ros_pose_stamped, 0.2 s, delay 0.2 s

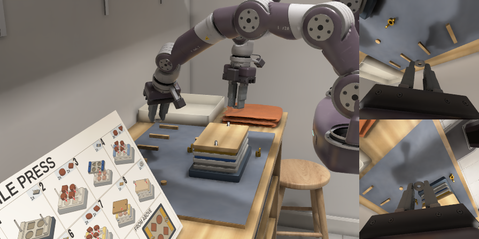R 396 -197 141, 6 9 -99, -90 43 -1, 25. L 608 -32 134, 33 -37 -87, 76 65 1, 24. Base. Camera 151 1191 548, 29 -91 -31, -95 -30 -1
right_pose: {position: {x: 0.3963, y: -0.1970, z: 0.1407}, orientation: {x: -0.531, y: 0.846, z: 0.024, w: 0.050}}
right_gripper: {position: 0.0249}
left_pose: {position: {x: 0.6082, y: -0.0323, z: 0.1343}, orientation: {x: 0.405, y: 0.878, z: -0.104, w: 0.234}}
left_gripper: {position: 0.0236}
base: {forward: 0.0000, left: 0.0000, turn_left: 0.000}

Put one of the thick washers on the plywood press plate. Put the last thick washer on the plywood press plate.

right_pose: {position: {x: 0.3977, y: -0.1075, z: 0.1418}, orientation: {x: -0.531, y: 0.845, z: 0.030, w: 0.051}}
right_gripper: {position: 0.0206}
left_pose: {position: {x: 0.5088, y: 0.0214, z: 0.1514}, orientation: {x: 0.490, y: 0.835, z: -0.129, w: 0.215}}
left_gripper: {position: 0.0212}
base: {forward: 0.0001, left: -0.0001, turn_left: 0.000}
